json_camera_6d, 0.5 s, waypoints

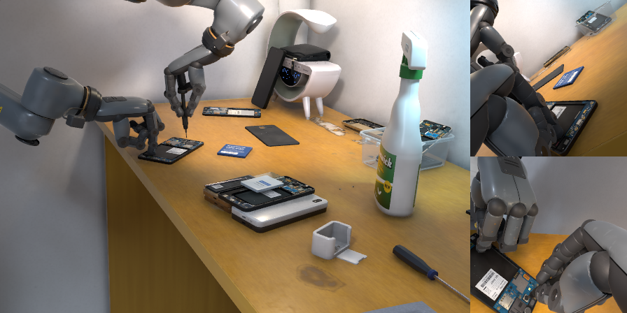R -100 -93 1192, -3 94 34, -94 -14 30, 0, tips 17 38 123, 24 54 124, 6 55 124, -14 43 56. L -155 -17 1146, 39 77 50, -79 56 -24, 0, tips 23 -44 81, 23 -39 119, 6 -44 75, -13 -40 67. Base. Camera 377, 4 -95 -32
{"right": {"position": [-0.100, -0.093, 1.192], "rotation": [-0.326, 0.309, -0.894, -0.945, -0.138, 0.296], "gripper": 0.000, "thumb": [0.017, 0.038, 0.123], "index": [0.024, 0.054, 0.124], "middle": [0.006, 0.055, 0.124], "ring": [-0.014, 0.043, 0.056]}, "left": {"position": [-0.155, -0.017, 1.146], "rotation": [0.467, 0.299, -0.832, -0.792, 0.561, -0.243], "gripper": 0.000, "thumb": [0.023, -0.044, 0.081], "index": [0.023, -0.039, 0.119], "middle": [0.006, -0.044, 0.075], "ring": [-0.013, -0.040, 0.067]}, "base": [0.000, 0.000, 0.000]}

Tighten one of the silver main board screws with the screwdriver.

{"right": {"position": [-0.097, -0.090, 1.191], "rotation": [0.707, 0.255, -0.660, -0.707, 0.209, -0.676], "gripper": 0.000, "thumb": [0.018, 0.061, 0.113], "index": [0.023, 0.044, 0.120], "middle": [0.006, 0.039, 0.115], "ring": [-0.014, 0.043, 0.056]}, "left": {"position": [-0.156, -0.011, 1.149], "rotation": [0.468, 0.306, -0.829, -0.795, 0.555, -0.244], "gripper": 0.000, "thumb": [0.023, -0.044, 0.080], "index": [0.023, -0.035, 0.117], "middle": [0.006, -0.044, 0.076], "ring": [-0.013, -0.040, 0.067]}, "base": [0.000, 0.000, 0.000]}
